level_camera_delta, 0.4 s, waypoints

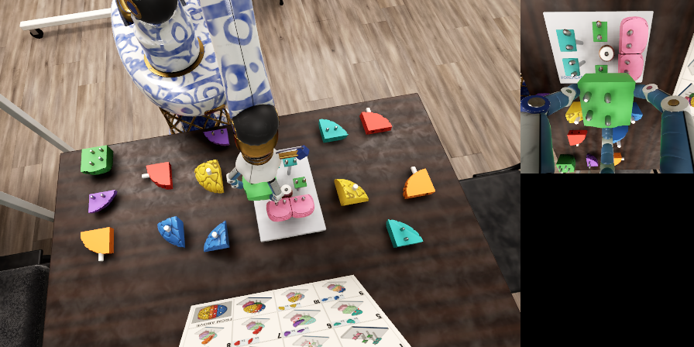R -22 650 250, 0 100 -1, -35 -1 -94, 79, tips 0 -49 147, 41 24 146, -39 23 146. Base. Camera 1566, -3 92 38, 100 3 0

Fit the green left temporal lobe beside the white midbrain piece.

R526517516500500500485t500517497i479486495m521489495 B500500500
